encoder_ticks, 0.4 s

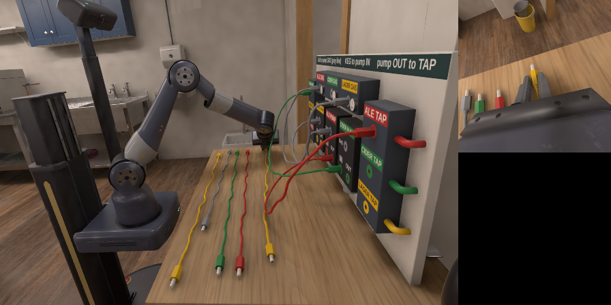R joints -21 44 77 55 53 -99, 539 343 17, 3 71 -70, 100 -4 0, 17. Torso joints 352. Base. Camera 490 -758 404, -10 94 -34, 99 7 -10
1807,2548,2919,2675,2651,922,17,352,0,0,2048

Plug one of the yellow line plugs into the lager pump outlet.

1803,2455,2975,2656,2619,1003,0,352,0,0,2048
